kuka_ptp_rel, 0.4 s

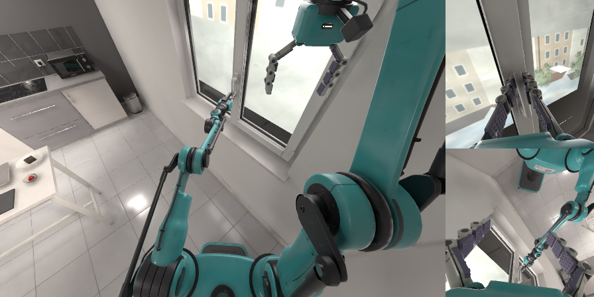R joints -4 16 32 0 90 4, 398 -157 1779, 0 0 -100, 0 100 0, 116. L joints -7 74 108 100 15 -96, 1009 -17 1421, 93 -37 4, 37 93 -6, 16. Torso joints 472. Camera 45 1 1975, 64 4 -77, 5 -100 0

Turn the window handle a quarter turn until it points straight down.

R: PTP_REL {A1 -0.23, A2 -0.13, A3 -0.01, A4 -0.04, A5 -0.02, A6 0.22}
L: PTP_REL {A1 0.23, A2 0.51, A3 -0.26, A4 2.31, A5 0.30, A6 -3.60}
L: GRIP(0.3)
